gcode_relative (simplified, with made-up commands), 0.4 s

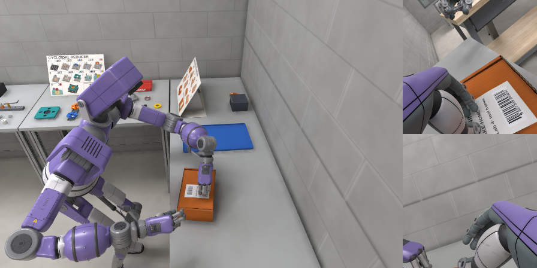R 440 -263 192, 44 78 -45, 88 -28 37, 21, tips 15 29 125, 23 65 125, 7 65 126, -10 40 66. L 523 -62 95, 0 0 -100, -4 100 0, 16, tips 15 -31 124, 24 -62 126, 6 -62 125, -10 -40 66. Base. Camera 578 -895 1093, -6 78 -62, 100 8 0

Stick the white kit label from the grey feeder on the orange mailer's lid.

T1 G91 G1 X1.5 Y0.3 Z-0.7 A0.0 B0.0 C0.0 S21.1
T2 G91 G1 X0.0 Y0.0 Z0.0 A0.0 B0.0 C0.0 S16.2
T2 M100 (index) 0.1 0.4 -1.0
